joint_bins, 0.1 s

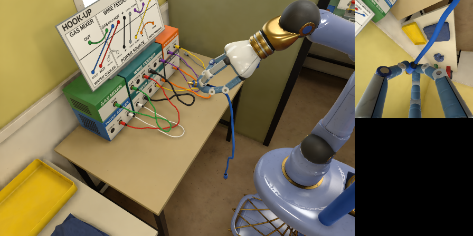R joints -64 -16 -20 81 -12 65 -83, 412 233 1475, 63 44 -64, -57 82 0, 9, tips 0 -19 149, 6 7 146, -4 8 146. Torso joints 576. Base. Camera 207 668 1911, 36 -54 -76, -85 -52 -4

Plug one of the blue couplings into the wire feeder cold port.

128 128 128 128 128 128 128 75 128 128 128 128 128 128 128 128 128 128 128 128 128
